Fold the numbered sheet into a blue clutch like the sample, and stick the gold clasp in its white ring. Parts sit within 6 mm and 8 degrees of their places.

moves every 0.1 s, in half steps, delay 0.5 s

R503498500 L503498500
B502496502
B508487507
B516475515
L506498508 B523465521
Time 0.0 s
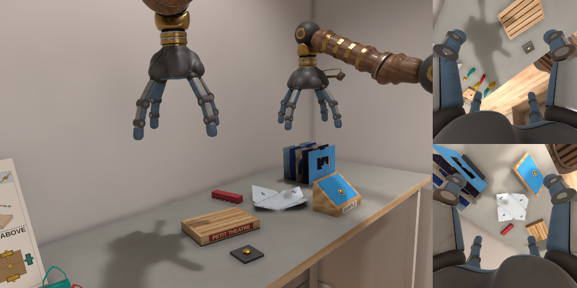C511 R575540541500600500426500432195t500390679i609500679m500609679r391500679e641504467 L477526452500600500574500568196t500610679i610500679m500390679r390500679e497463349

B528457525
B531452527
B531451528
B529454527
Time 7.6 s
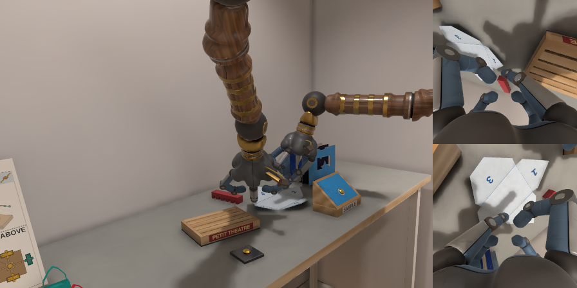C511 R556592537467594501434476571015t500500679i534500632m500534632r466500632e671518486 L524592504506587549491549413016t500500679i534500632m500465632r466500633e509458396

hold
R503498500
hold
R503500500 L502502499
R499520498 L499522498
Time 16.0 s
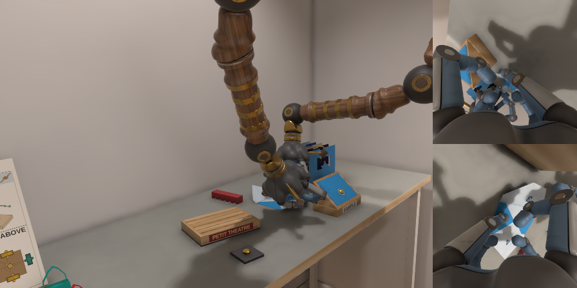C511 R559602537487593467408477470014t500501678i534500632m500534632r466500632e647512496 L559598503547575547461565435015t500500679i534500632m500465632r466500633e512456417

Rt500490505 L503502524
L500494524
L493480519
L488470516
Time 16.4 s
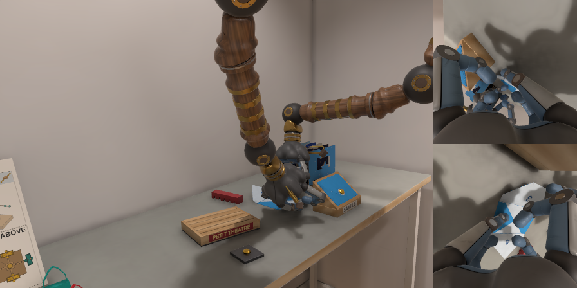C511 R559602537487593467408477470014t500501678i534500632m500534632r466500632e647512496 L559602505547575547461565435015t500500679i534500632m500465632r466500633e516460420

L482470519500500503500
L480476523
L477482525503500503500
R504500499t500489505 L477492525
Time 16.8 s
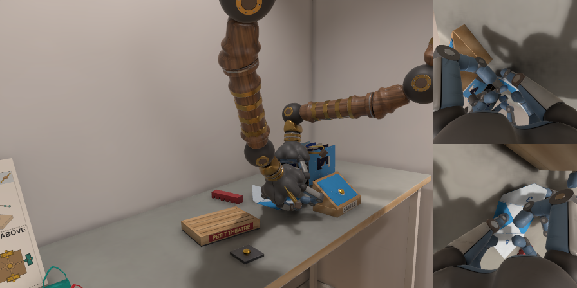C511 R559602537487593467408477470013t500502678i534500632m500534632r466500632e647512496 L559602511547575547461565435015t500500679i534500632m500465632r466500633e517459424

R500482503500498500500 L477502525
R488464513504496502500t500489504 L478508524503500503500
R464452532512490511500t500500499e473490505 L483514520
R444452546517484520500t500507496e463484509 L488520513
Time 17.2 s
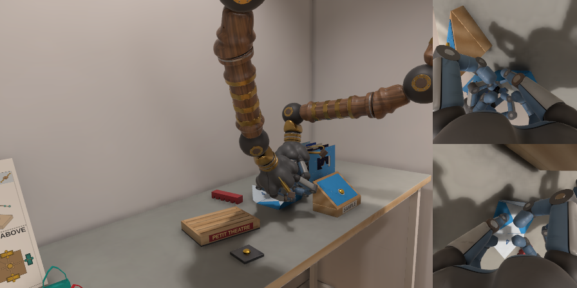C511 R559602537487593467408477470013t500501678i534500632m500534632r466500632e647512496 L554596515546575547460565435015t500500679i534500632m500465632r466500633e515454427

R434468555518480521500t500509496e455478521 L492520507501498502500
R428484557518480521500 L495518504503498503500
R426500559518480524500 L497518503e514528495
R431514552517480525500 L498514501503496503500e511526488
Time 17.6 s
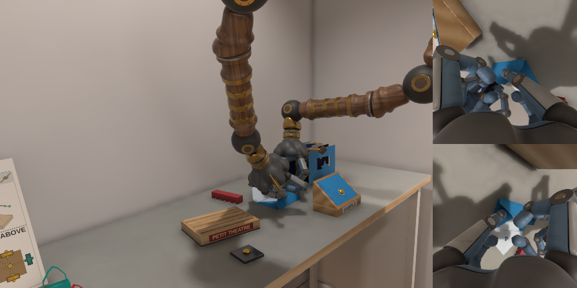C511 R556597540486594469409476467024t500491683i534500632m500534632r466500632e645511496 L549597521545575548459565436015t500500679i534500632m500465632r466500633e518457431

R449530536514482522500 L503508497505484506500e498522464
R467534520510486518500 L505500496508478509500
R487520506506494510500 L505498496505486506500
R499504498504500505500 Lt500503502
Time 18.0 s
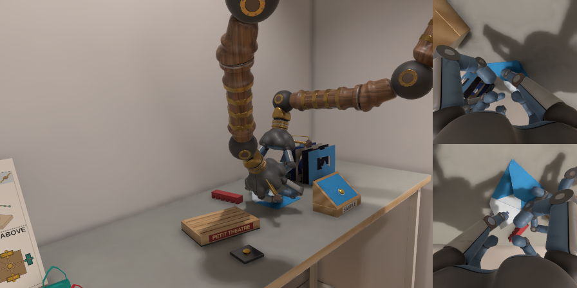C511 R540591552475594478420467450015t500499679i534500632m500534632r466500632e635506501 L547602523544575549458565437015t500500679i534500632m500465632r466500633e521462431

Lt500504502
hold
R504504499
R509518495500502500500 Lt500504502
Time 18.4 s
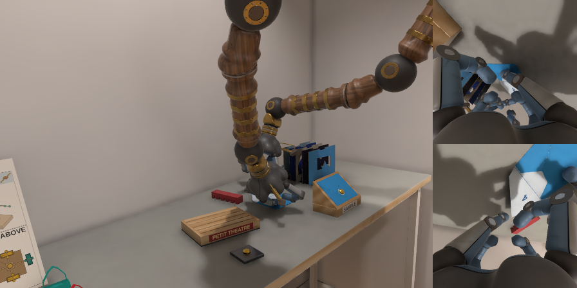C511 R529598560464592481432461437015t500500679i534500632m500534632r466500632e630503506 L546603523535575556462566435013t500498678i534500632m500465632r466500633e520465423

R512526489 L503500500500502500500
R512518484500502500500 Lt500505502
R511506480
R512502477
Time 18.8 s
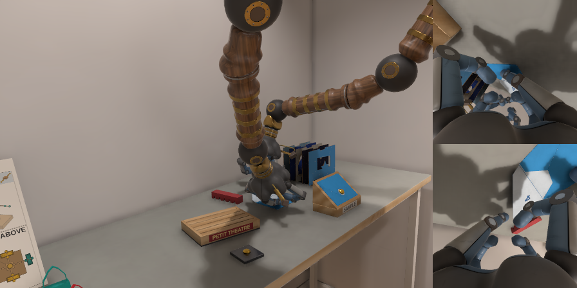C511 R529598560463591483433461437015t500500679i534500632m500534632r466500632e631503506 L546603523534575557463566435014t500498678i534500632m500465632r466500633e520465422

R513492475
R517470477 Lt500503502
R521454479499498498500
R527456474496498498500
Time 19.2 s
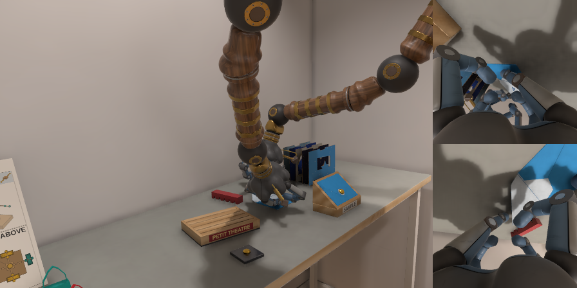C511 R531602557463591483432461438015t500500679i534500632m500534632r466500632e634505504 L546603523535575556462566435014t500499678i534500632m500465632r466500633e520465423

R533466471494498500500 Lt500505503
R538478467494498500500
R539492466496496498500 L502494499t500506503
R538506467496496498500 L501478492498500501500t500506503
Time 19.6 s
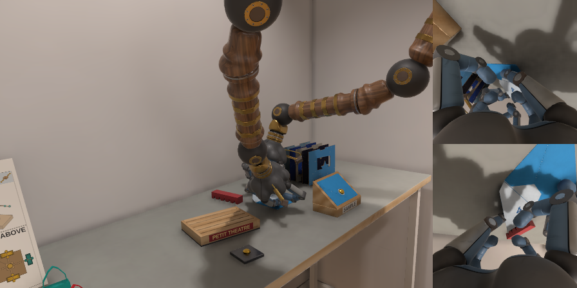C511 R534598552463592483432461438015t500500679i534500632m500534632r466500632e640509499 L546603523535575556462566435014t500499678i534500632m500465632r466500633e520465423

R536516471493498498500 L496462480495496504500
R530522477 L489450460485488507500t500499500
R525524483496498498500 L487452445481484509500t500496498
R516516491 L489468457485488507500
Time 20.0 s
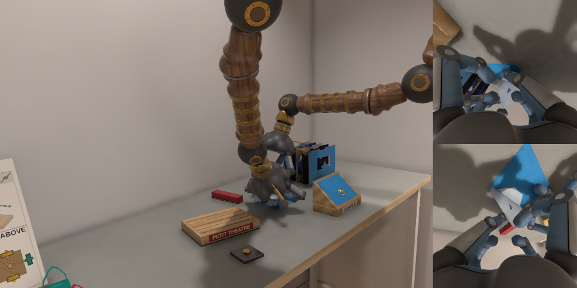C511 R541592545464591480432460438015t500500679i534500632m500534632r466500632e649513495 L547603523535575557462566435015t500499678i534500632m500465632r466500633e519465423

R507508496 L496488474491494502500
R503504497 L497494487494496502500
R503504500 L494494487494496502500e497488503
R504502499 L497494484494496502500
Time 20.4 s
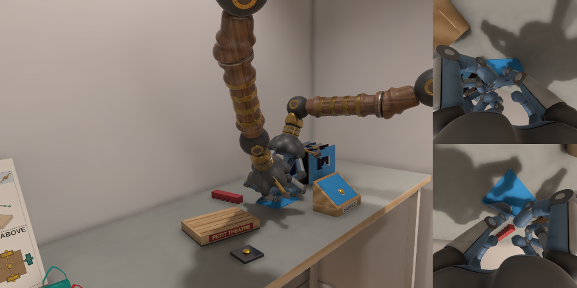C511 R548596540466591477433459438015t500500679i534500632m500534632r466500632e655514493 L544594517528580553464560429019t500504681i534500632m500465632r466500633e511450422

R504502499498498501500 L499492480494496502500
R505504496 L499492480496496501500
R503504497500500500500 L498494483496496501500
R504504499 L495494485494496502500
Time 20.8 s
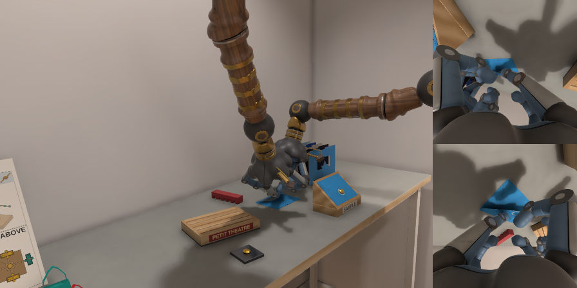C511 R550598539467591476433459438015t500500679i534500632m500534632r466500632e655514493 L542592511523584549466554423016t500500679i534500632m500465632r466500633e509445422

R504504499499500498500 L497494484494496502500
R506510500 L490490467490492504500e492480497
R507516499 L477484440481484506500e484470482
R507514496 L469482431477480507500e484464485
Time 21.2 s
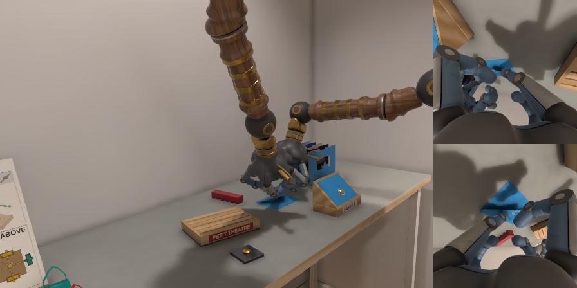C511 R550599538466591475434458438015t500500679i534500632m500534632r466500632e655514493 L541590507520586547468551420016t500500679i534500632m500465632r466500633e507443419

L470486438478482506500e490470498
L480492459484490503500e495476507
R503502500 L493498482
Rt500497502
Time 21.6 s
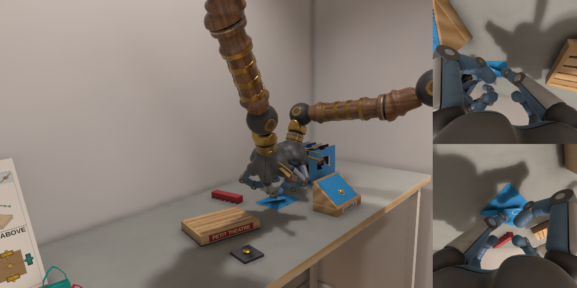C511 R551601539467591474433459438015t500500679i534500632m500534632r466500632e654514493 L538589501515590542472545415016t500500679i534500632m500465632r466500633e505439416

hold
Rt500495503
Lt500507503i502500506m500499506r497500506
Rt500494503 Lt500536511i524500532m500487528r476500532
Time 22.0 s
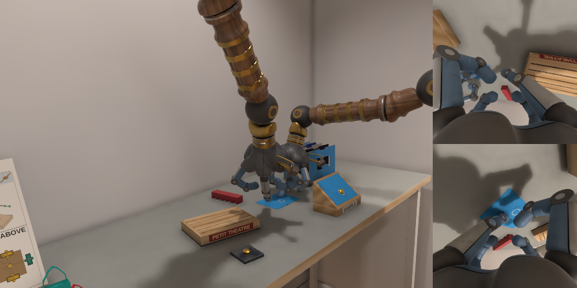C511 R551602538467591475433459438013t500502677i534500632m500534632r466500632e655514493 L533587490508595531480532407016t500500679i534500632m500465632r466500633e503434413

Rt500494503 L503498500t500575510i565500544m500457545r432500542
Rt500493504 Lt500587500i598500521m500437539r406501524
Rt500493504 Lt500568491i583500497m500440518r415501494
Li550500481r451500481
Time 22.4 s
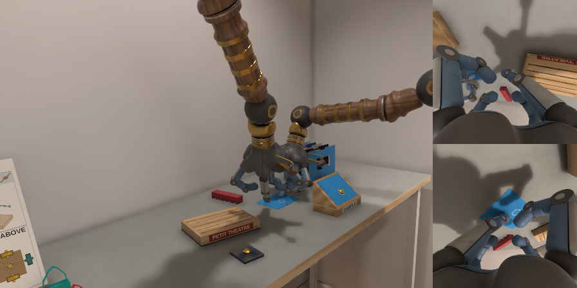C511 R551603538467591474433458438012t500503677i534500632m500534632r466500632e655514493 L532587490508595531480532407016t500500679i534500632m500465632r466500633e503434414

Rt500492504 Lt500517493i519500487m500485498r480500487
Lt500508496r492500494
Rt500491504 Lt500506498i503500497
R501500502 L502498499500498500500t500497500i505500496m500502500
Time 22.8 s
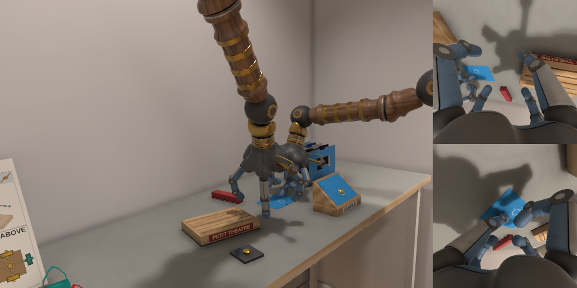C511 R551602538467591474433458438013t500502678i534500632m500534632r466500632e655514493 L532587490508595531480532407149t500583688i613500675m500415680r387500675e503434414

R501484504t500491504 L499498490497494500500t500484500m500508500
R498460510 L496500480494492502500t500486500m500512500e497508481
R490436522501498502500t500499501 L491500468493488504500t500491500m500511500e495514464
R482418540503498500500t500505498 L489500460491484502500t500495500m500511500e496520456
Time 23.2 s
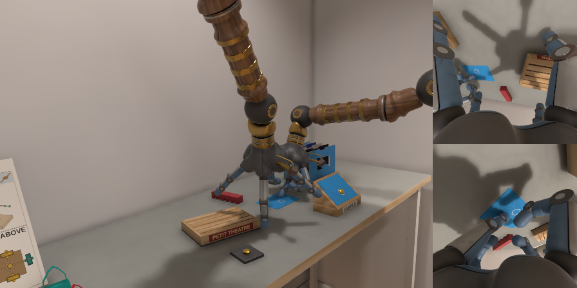C511 R551602538467591474433458438013t500502678i534500632m500534632r466500632e655514493 L532587490508595531480532407196t500609679i641500662m500391679r354500658e503434414

R475420556504498499500t500506497 L486502456489482502500m500511500e499526453
R470432569 L486504457487480501500t500495500m500511500e502530453
R470446582503498500500t500502499 L486502459487480501500t500494500m500511500e503526452
R472458590506496500500 L486504459489482502500t500493500m500511500e505528454
